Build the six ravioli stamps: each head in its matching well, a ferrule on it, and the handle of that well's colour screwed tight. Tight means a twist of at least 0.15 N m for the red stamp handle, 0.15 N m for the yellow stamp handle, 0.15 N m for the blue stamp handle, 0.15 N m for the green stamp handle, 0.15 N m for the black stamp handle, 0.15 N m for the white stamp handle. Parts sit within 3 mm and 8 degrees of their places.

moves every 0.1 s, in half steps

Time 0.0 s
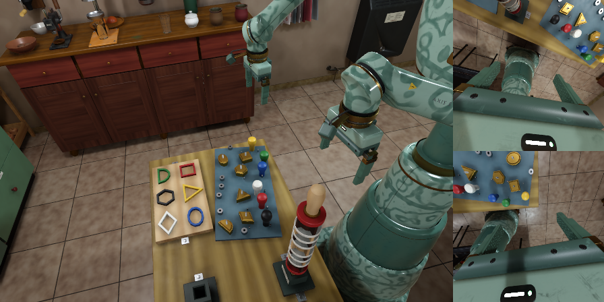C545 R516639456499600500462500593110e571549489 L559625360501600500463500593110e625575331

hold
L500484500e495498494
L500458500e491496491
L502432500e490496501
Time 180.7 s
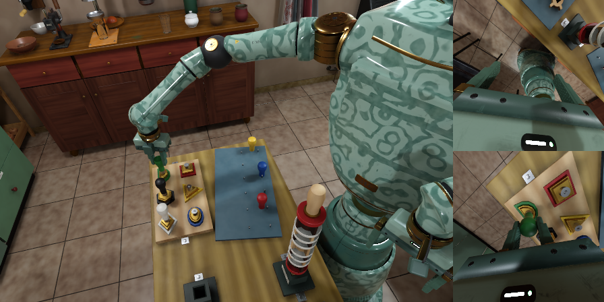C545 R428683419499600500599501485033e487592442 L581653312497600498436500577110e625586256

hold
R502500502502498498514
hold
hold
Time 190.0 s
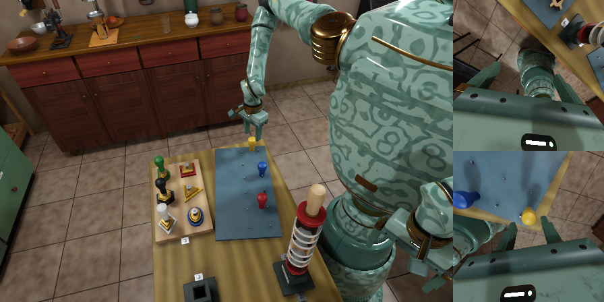C545 R514684452500600500434500575050e532576498 L581653312497600498436500577110e625586256

R498520500
R498530500e462506482
R500536500e451510473
R500534500
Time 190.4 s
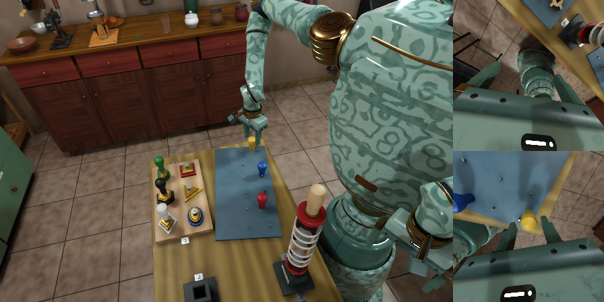C545 R514691452500600500434500575050e524578494 L581653312497600498436500577110e625586256

R500524500
R500510500
R502502500
hold
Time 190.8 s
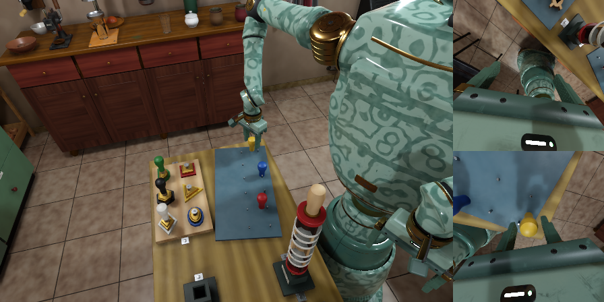C545 R514694452500600500434500575050e521579492 L581653312497600498436500577110e625586256

R500500500500500500460
R500500500500500500460
R500500500500500500465
hold
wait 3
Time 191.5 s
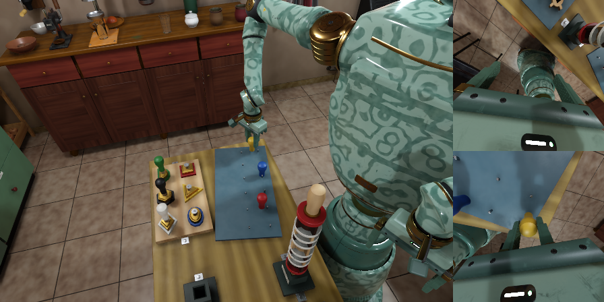C545 R514694452500600500434500575033e521579492 L581653312497600498436500577110e625586256

hold
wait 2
R500484500e506488503
R496466496e513478507
R484456486
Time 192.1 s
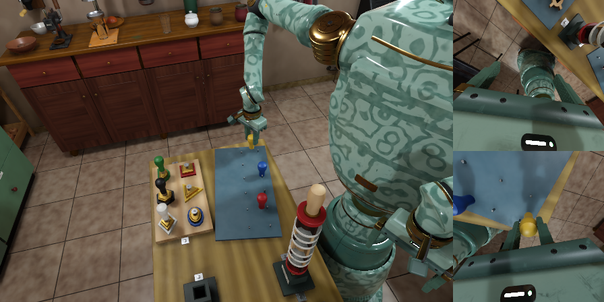C545 R513689451500600500434500575033e523577493 L581653312497600498436500577110e625586256

R471458473500496500500
R464472464500482500500
R460486460500466500500
R457492458500444500500
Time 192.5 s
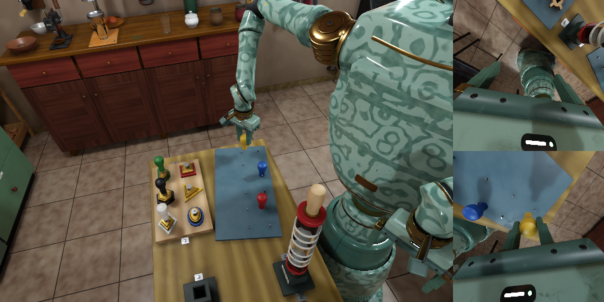C545 R504684444500600500421500561033e521576492 L581653312497600498436500577110e625586256

R458492460500424500500
R458492460500412500500
R458492460500404500500
R458492460500398500500
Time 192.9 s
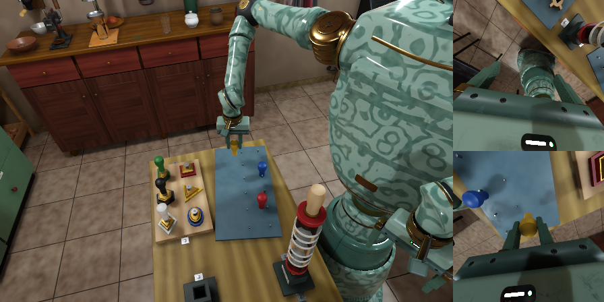C545 R495682435500600500400500496033e514580487 L581653312497600498436500577110e625586256

R458492460500396500500
R458492460500398500500
R458492460498400500500
R458492460498398500500
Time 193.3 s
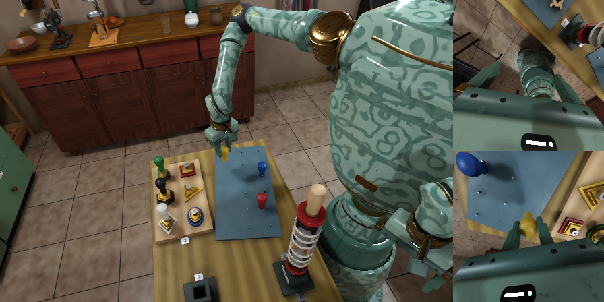C545 R485681426500600500431500427033e508584482 L581653312497600498436500577110e625586256

R460492460500396500500
R459492458500396500500
R457492458500398500500
R458492460500398500500e472508465
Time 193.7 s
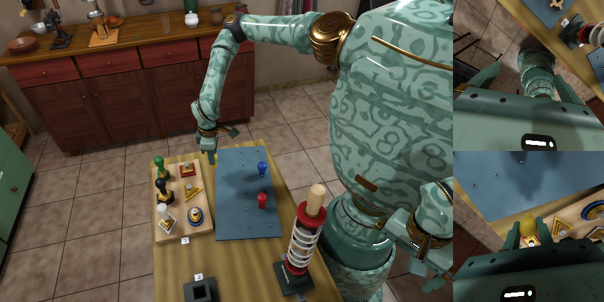C545 R476679417500600500503500400033e502588475 L581653312497600498436500577110e625586256

R460492462498398500500
R458490460498400500500
R460492462500404500500
R458492460500416500500
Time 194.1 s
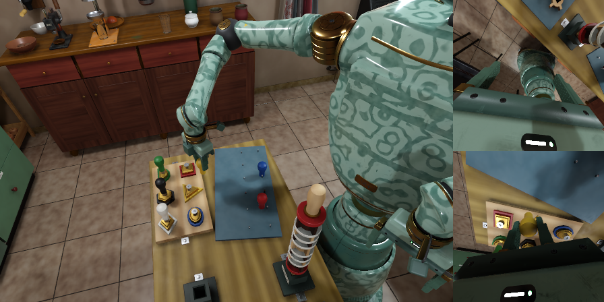C545 R467678409500600500570500428033e496590467 L581653312497600498436500577110e625586256

R458492460500434500500
R458492460498456502500
R462498462498476502500
R469508469500488500500
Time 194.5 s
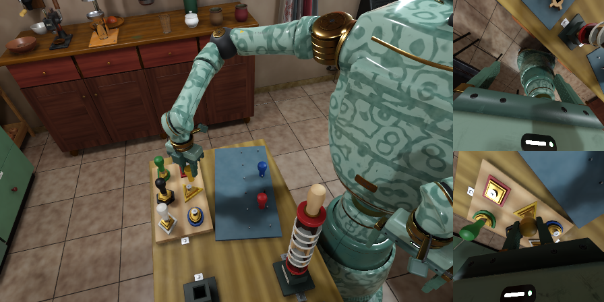C545 R458677401500600500587500451033e492593458 L581653312497600498436500577110e625586256

R480518480e486506465
R491516491e494504483
R498508498e500504496
hold
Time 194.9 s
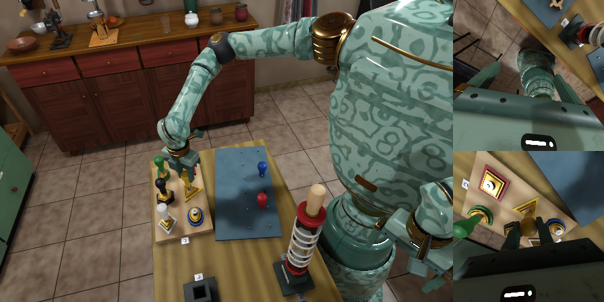C545 R455680398500600500588500453033e490594453 L581653312497600498436500577110e625586256

hold
hold
R500502500
R500504500
R500508500
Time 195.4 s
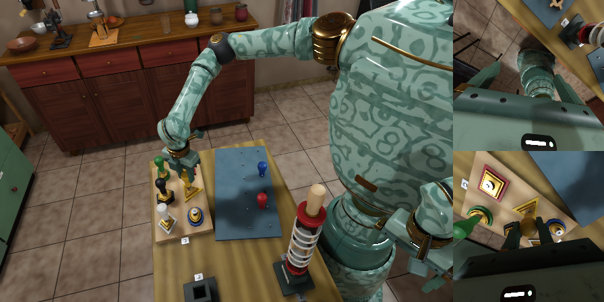C545 R455681398500600500588500452033e490594453 L581653312497600498436500577110e625586256

R500512502
R500508502
hold
hold
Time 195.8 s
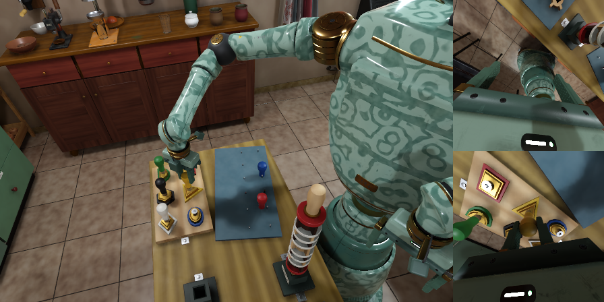C545 R455682398500600500588500452033e490595453 L581653312497600498436500577110e625586256

R500504500502548500500
R500504500502598500500
R500504500500614500500
R500504500500616502500e498494496
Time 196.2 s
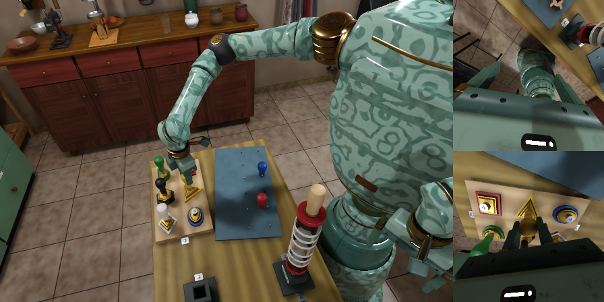C545 R455682398500600500557500418033e490595453 L581653312497600498436500577110e625586256

R500504500500616502500
R500504500500616500500
R500504500500618500500
R500504500500616500500
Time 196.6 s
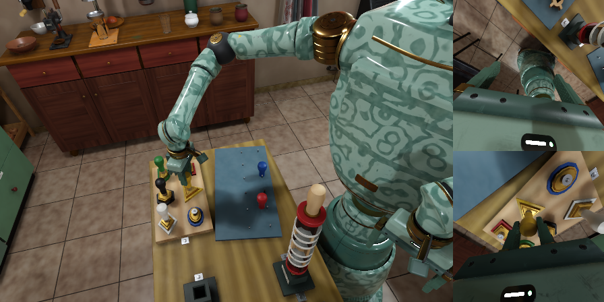C545 R455682398500600500474500404033e490594452 L581653312497600498436500577110e625586256

R500504500500616500500e495492494
R500504500500616500500
R500504500500616500500
R500504500500616500500
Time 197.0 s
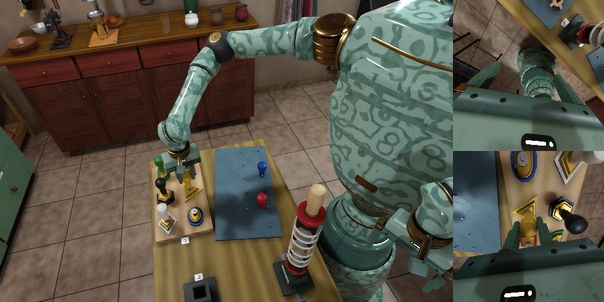C545 R455682398500600500405500469033e489592452 L581653312497600498436500577110e625586256

R500504500500616502500
R500504500500616502500e497492494
R500504500500616500500
R500504500500616500500
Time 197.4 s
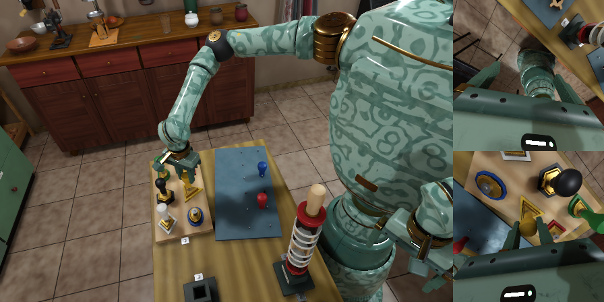C545 R455682398500600500415500553033e489591451 L581653312497600498436500577110e625586256

R500504500500618502500
R500504500500616502500
R500504500500616500500
R500504500500618500500e495492492
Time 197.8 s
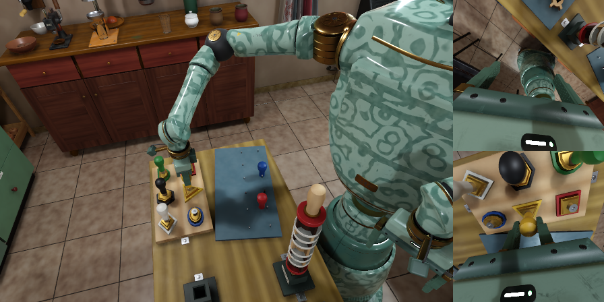C545 R455682398500600500487500599033e489591451 L581653312497600498436500577110e625586256

R500504500500616500500
R500502500502616500500
R500502500502616500500
R500504500500608502500
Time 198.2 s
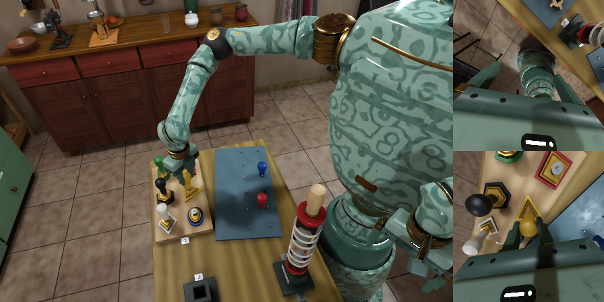C545 R455682398500600500559500580033e488589450 L581653312497600498436500577110e625586256

R500504500500568502500
R500502500500524500500
hold
hold
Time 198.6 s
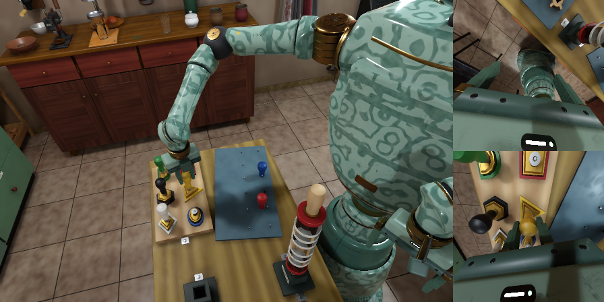C545 R455682398500600500587500550033e488589450 L581653312497600498436500577110e625586256

R500504500500500500514
hold
hold
hold
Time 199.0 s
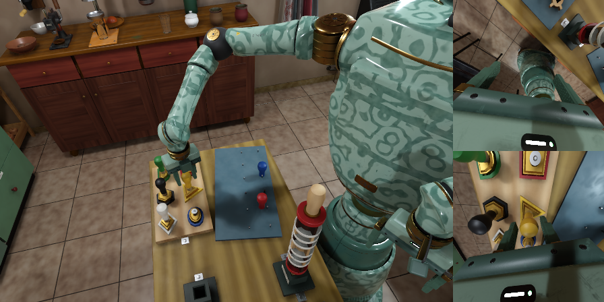C545 R455683398500600500587500550047e488589450 L580653312497600498436500577110e625586256

R502498500500492500500
R502498500500452500500e500496498
R500498502500408500500
R500498500500386500500
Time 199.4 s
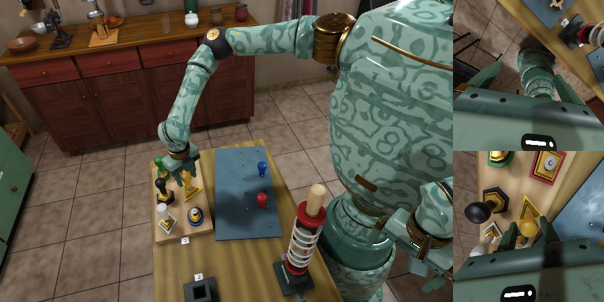C545 R455682398500600500563500578047e488589450 L581653312497600498436500577110e625586256

R500498502500384500500
R500498502500384500500
R500500500500384500500e500502500
R502500500500384500500
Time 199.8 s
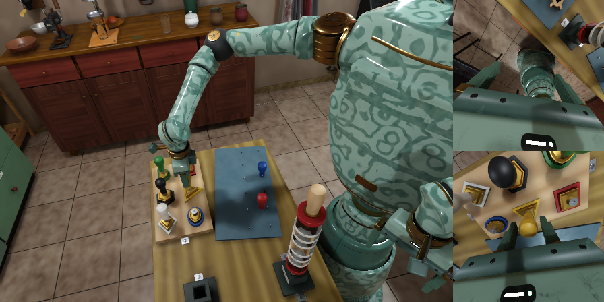C545 R455682398500600500480500598047e489590451 L581653312497600498436500577110e625586256

R502498500500384500500
R502500502500384498500
R500498500500384498500
R500498500500384500500e500502500
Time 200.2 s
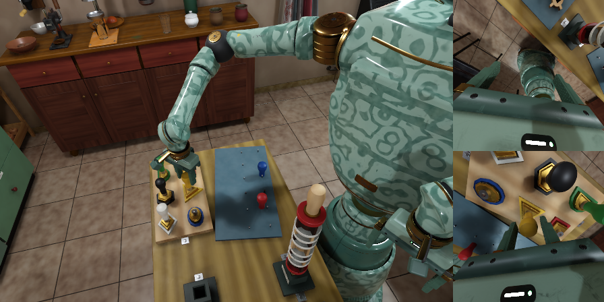C545 R455682398500600500411500546047e489592451 L581653312497600498436500577110e625586256

R500498500500384500500
R500500500500384500500
R500500502500384500500
R502500502500384500500
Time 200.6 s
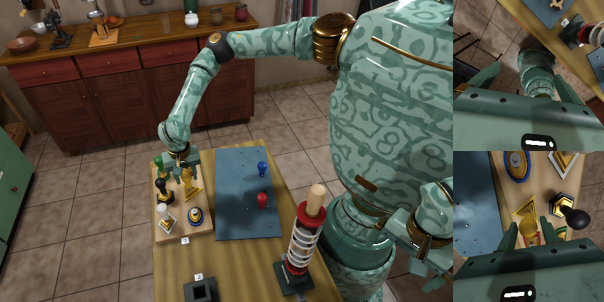C545 R455682398500600500408500460047e490593452 L581653312497600498436500577110e625586256

R502500500500384498500e502500504
R500500500500384498500
R500498500498384500500
R500498500498384500500
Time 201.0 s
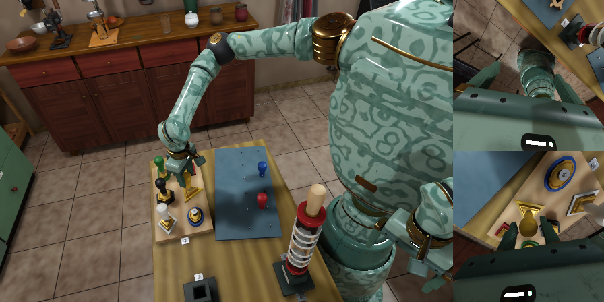C545 R455682398500600500473500404047e490594452 L581653312497600498436500577110e625586256

R500498500500384500500e500500500
R500500500500384500500
R500500500500392500460
R502500502500432500460
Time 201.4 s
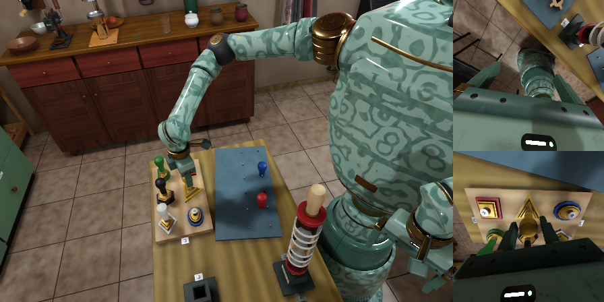C545 R455682398500600500556500417034e490595453 L581653312497600498436500577110e625586256

R502498502500478500467
hold
R500498500500508500500
R500498500500550500500
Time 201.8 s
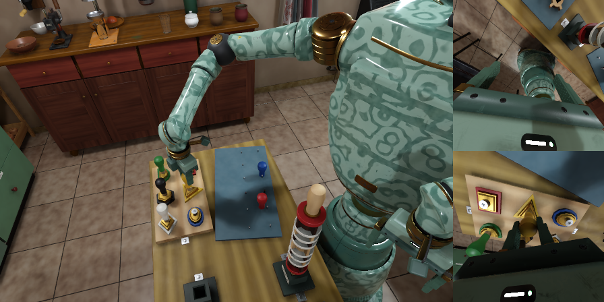C545 R455682398500600500562500422033e490595453 L581653312497600498436500577110e625586256

R500500500500594500500
R500500500500614500500e498492496
R500500500500618502500
R500500500500618502500
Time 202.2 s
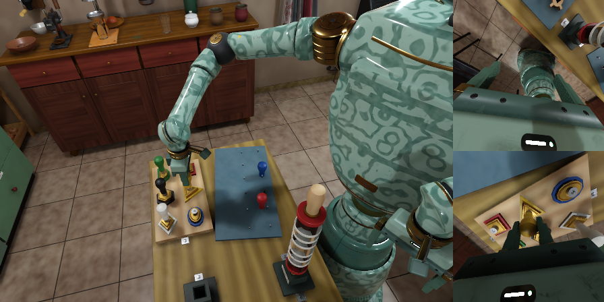C545 R455682398500600500488500401033e490594452 L581653312497600498436500577110e625586256

R500500500500618500500
R500500500500616500500
R500500500500616500500e498490496
R500500500500616502500
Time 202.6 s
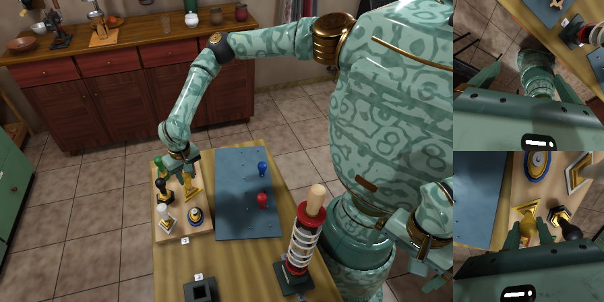C545 R455682398500600500415500447033e490593452 L581653312497600498436500577110e625586256

R500500500500618502500
R500500500500618500500
R500502500500618500500
R500500500500616502500e495492494
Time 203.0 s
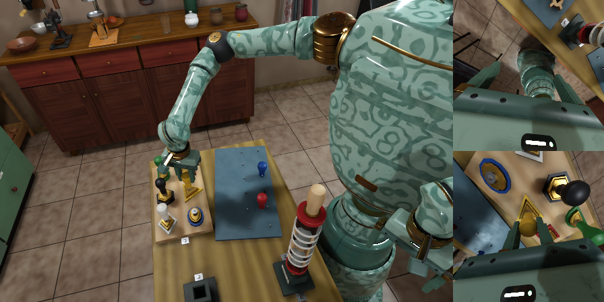C545 R455682398500600500406500534033e489592451 L581653312497600498436500577110e625586256

R500500500500616502500
R500500500500618500500
R500500500500616500500
R500500500500618502500
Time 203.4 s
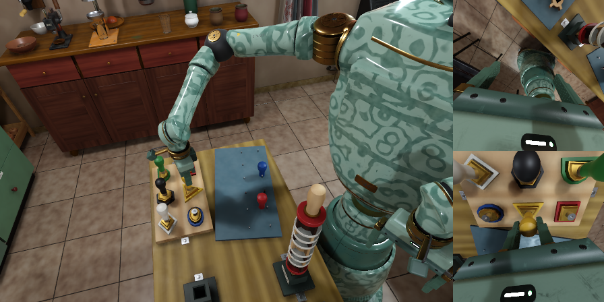C545 R455682398500600500467500594033e489591451 L581653312497600498436500577110e625586256

R500500500500618502500e498492496
R500500500500616500500
R500500500500616500500
R500500502500618500500
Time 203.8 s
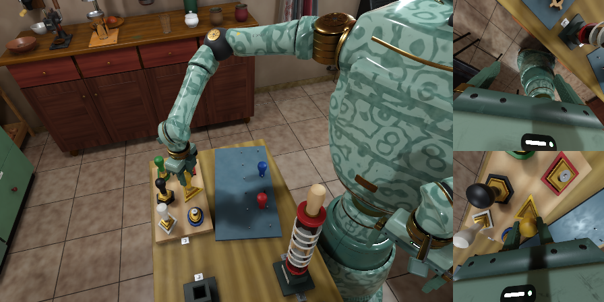C545 R455682398500600500553500585033e488589450 L581653312497600498436500577110e625586256

R500500502500610500500e498490496
R500500502502568500500
R500500500
hold
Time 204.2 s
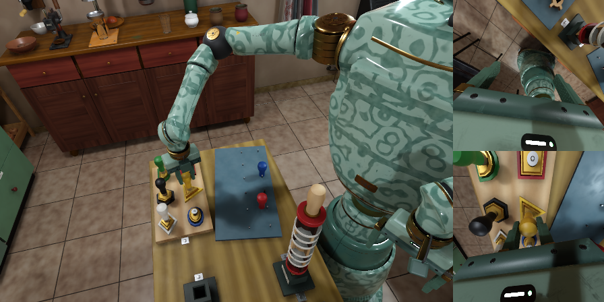C545 R455683398500600500588500547033e488588449 L581653312497600498436500577110e625586256

R500500500500500500500
R500500500500500500513
hold
hold
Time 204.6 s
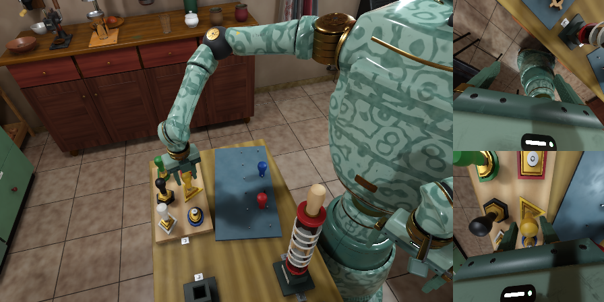C545 R455683398500600500589500546046e488588449 L581653312497600498436500577110e625586256

hold
R502498502500492500500
R502498500500450500500
R500500500500406500500
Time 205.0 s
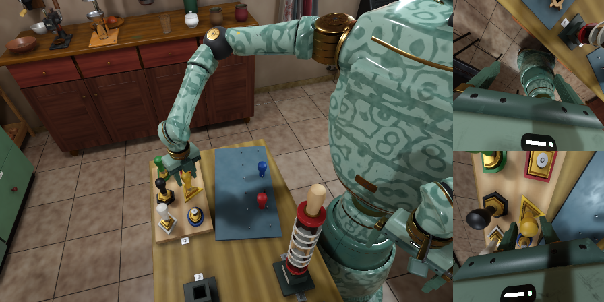C545 R455683398500600500573500568046e488589450 L581653312497600498436500577110e625586256

R500500502500386500500
R500498502500384500500
R502498500500382500500e500502500
R500498500500384498500
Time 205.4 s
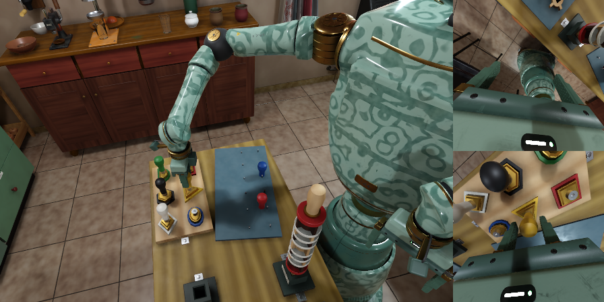C545 R455682398500600500493500600046e489590450 L581653312497600498436500577110e625586256

R500498500500384498500
R502500502500384500500
R502500500498384500500
R500500500500382500500e500502500
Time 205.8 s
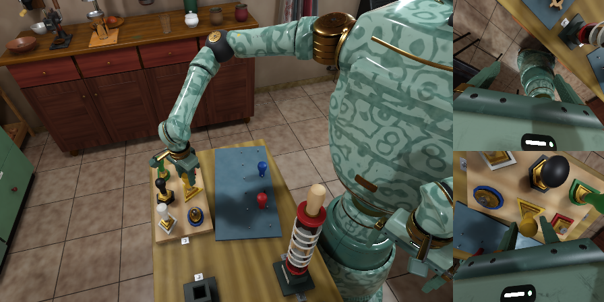C545 R455683398500600500418500558046e489592451 L581653312497600498436500577110e625586256

R500500500500384500500
R500498500500382500500
R500498502500382500500
R500498500500382498500
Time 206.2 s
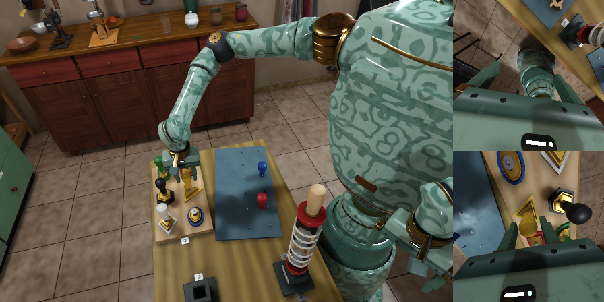C545 R455682398500600500402500482046e489593452 L581653312497600498436500577110e625586256

R500500500500384500500e500502500
R502500500500384500500
R502498500500384500500
R500500502500382500500
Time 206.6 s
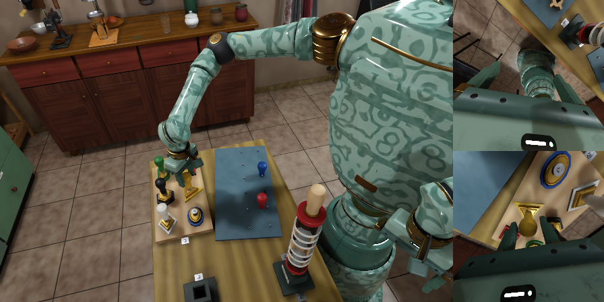C545 R455682398500600500461500408046e490594452 L581653312497600498436500577110e625586256

R500500502500382500500
R500498500500382500500e500500500
R500498500500384498500
R500498500500392498460
